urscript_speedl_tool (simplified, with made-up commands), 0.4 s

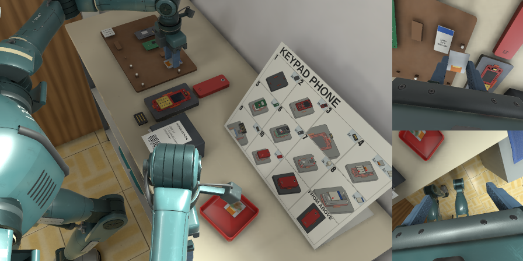R -27 622 248, 0 100 0, 21 0 -98, 110. L -74 768 860, 0 100 1, 56 1 -83, 37. Base. Camera 841, 0 80 60, 100 0 0

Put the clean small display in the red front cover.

right: speedl(in_tool([0.000, 0.000, 0.000, 0.00, 0.00, 0.00]), a=5)
right: rq_move(0)
left: speedl(in_tool([-0.087, 0.200, 0.012, 0.00, 0.00, 0.19]), a=5)
left: rq_move(200)
set_base([0.000, 0.000, 0.000])
